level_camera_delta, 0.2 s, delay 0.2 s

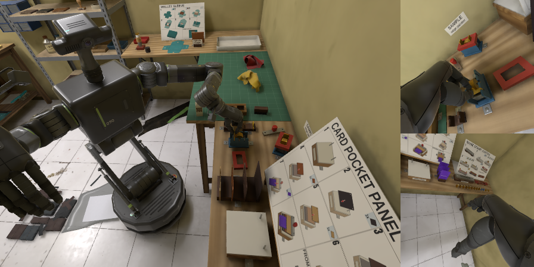R -343 335 216, 0 100 0, 74 0 -68, 96, tips 15 -12 123, 21 106 124, 4 106 125, -13 107 122, -28 104 102. L 107 632 633, 7 100 1, -100 7 1, 0, tips 15 -41 124, 17 -54 125, 6 -45 63, -10 -43 56, -22 -42 51. Base. Camera 710, -5 71 71, 100 7 0

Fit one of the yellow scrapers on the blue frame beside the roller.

R500500500 L499502500t502494498i502507497m500500500r500500500l501501500 B500500500
